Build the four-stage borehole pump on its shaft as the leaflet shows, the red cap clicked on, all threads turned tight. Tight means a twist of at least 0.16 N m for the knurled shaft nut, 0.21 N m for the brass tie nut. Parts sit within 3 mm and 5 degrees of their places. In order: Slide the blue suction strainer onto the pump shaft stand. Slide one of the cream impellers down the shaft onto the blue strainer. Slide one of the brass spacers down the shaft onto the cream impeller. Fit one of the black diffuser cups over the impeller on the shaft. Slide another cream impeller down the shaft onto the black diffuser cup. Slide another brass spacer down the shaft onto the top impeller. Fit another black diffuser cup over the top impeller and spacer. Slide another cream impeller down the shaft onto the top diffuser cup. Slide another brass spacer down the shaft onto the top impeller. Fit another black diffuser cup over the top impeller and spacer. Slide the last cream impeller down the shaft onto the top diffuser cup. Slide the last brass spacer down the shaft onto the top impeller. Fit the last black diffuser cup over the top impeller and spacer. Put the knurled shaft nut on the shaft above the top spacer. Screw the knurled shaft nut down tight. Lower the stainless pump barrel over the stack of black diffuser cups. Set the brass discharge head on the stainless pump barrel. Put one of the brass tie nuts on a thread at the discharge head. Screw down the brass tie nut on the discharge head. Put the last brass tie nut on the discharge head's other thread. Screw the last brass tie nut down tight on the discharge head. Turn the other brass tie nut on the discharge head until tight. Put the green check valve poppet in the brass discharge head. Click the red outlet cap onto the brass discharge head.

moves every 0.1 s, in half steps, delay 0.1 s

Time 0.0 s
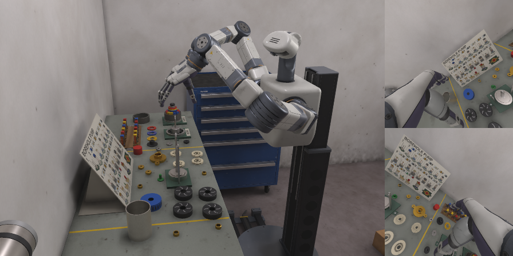C522 R485607637500600500401500487096t515488623i521606624m504606625r487607622l472604602e563551704 L488590531500600500599500513096t515512623i521394624m504394625r487393622l472396602e556580474

hold
Rm500498500
Ri498500500m500481499r500489501l500498501
Ri496500500m500456485r500458494l502476507
Ri495500500m502445462r502437467l506446496
Rm502459456r503450448l507439468
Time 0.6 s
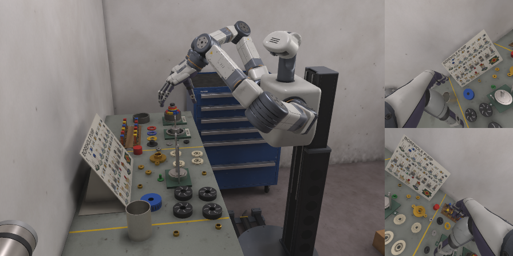C522 R485607637500600500401500487080t515488623i517606624m504561609r488562613l474576609e563551704 L488590531500600500599500513096t515512623i521394624m504394625r487393622l472396602e556580474

Ri498500500m502483469r502477457l505462455
Rl501489465
Rm500499494l500500486
Rm500500496r500500498l500502495
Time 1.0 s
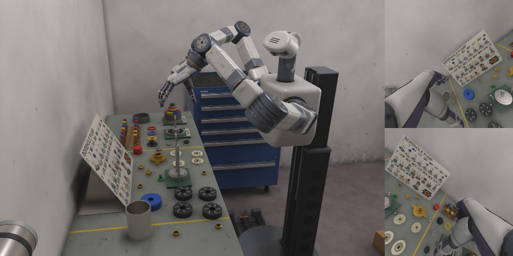C522 R485607637500600500401500487072t515488623i515605624m506544577r490539570l478538563e563551704 L488590531500600500599500513096t515512623i521394624m504394625r487393622l472396602e556580474

R500498500r500500498l500501497 L500498500
R500492500r500500498e500492500 L500492500e500492500
R500482500r500500498e500480500 L500482500e500482500
R500472500l501500499e500470500 L500472500e500470500
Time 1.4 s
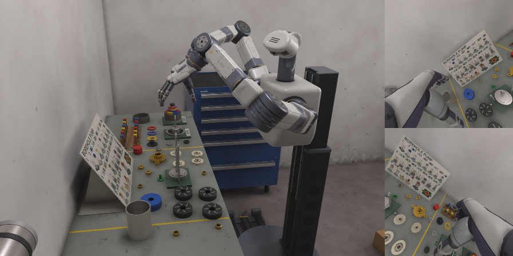C522 R485605637500600500401500487072t515488623i515605624m506544575r490539568l478539560e563549704 L488588531500600500599500513096t515512623i521394624m504394625r487393622l472396602e556579474

R500464500e500462500 L500464500e500462500
R500456500r500501499e500458500 L500456500e500456500
R500448500e502454501 L500448500e499452502
R500444500r500501499e503454499 L500444500e498452504
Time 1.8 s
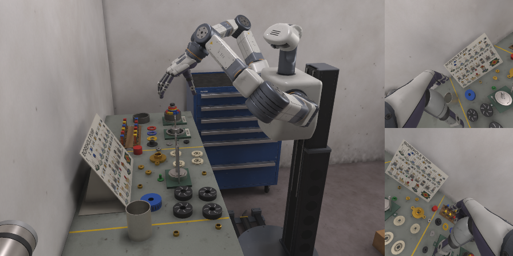C522 R485597637500600500401500487072t515488623i515605624m506544575r490540567l479539560e563541704 L488580531500600500599500513096t515512623i521394624m504394625r487393622l472396602e556570474

R500448500e502456501 L500448500e499454502
R500456500e500456500 L500456500e500456500
R500458500e500456500 L500458500e501456498
R500456500e500454500 L500456500e500456500
